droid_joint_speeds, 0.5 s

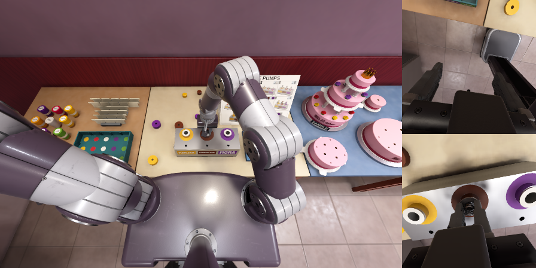R joints -24 40 26 93 -1 21 24, 416 -29 144, 0 -1 -100, 1 -100 1, 20. L joints 71 -9 28 127 0 34 -71, 140 416 317, 0 0 -100, 1 -100 0, 94. Torso joints 849. Base. Head 0 62. Camera 6 2 886, 47 0 -88, 0 -100 0

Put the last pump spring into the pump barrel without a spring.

[0.01, -0.01, 0.00, 0.00, 0.00, 0.01, 0.00, 0.63, 0.00, 0.00, 0.00, 0.00, 0.00, 0.00, 0.00, 0.00, 0.000, 0.000, 0.000, 0.000, 0.00, 0.00]
